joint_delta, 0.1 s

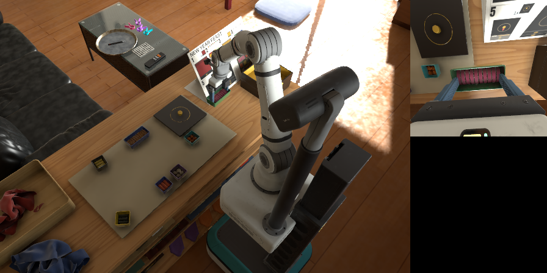R joints 20 25 114 0 41 -23, 506 -159 174, 1 0 -100, 5 -100 0, 95. Torso joints 494. Base. Camera -212 643 1308, 42 -41 -81, -70 -71 0

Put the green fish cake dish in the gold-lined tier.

R560531447493521453505
